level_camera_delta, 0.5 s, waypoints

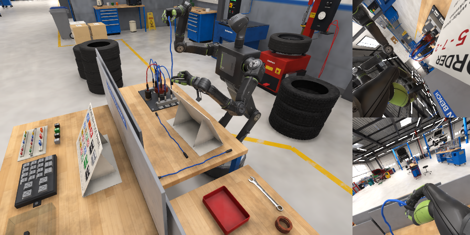R -48 220 1318, -7 44 -89, -99 -17 -1, 10, tips 16 34 124, 24 58 125, 7 59 125, -10 43 56, -22 42 51. L -20 522 1117, -99 3 15, -15 -10 -98, 10, tips 15 -34 124, 24 -58 126, 7 -58 125, -10 -43 56, -22 -42 51. Base. Camera 1708, 0 59 81, 100 0 0

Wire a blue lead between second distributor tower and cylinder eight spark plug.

R499500503500500500490t501519493i498490496m499491496r500500500l501499501 L499500502500500499490t503480493i499511496m499508497r500500500l500500500 B481368501
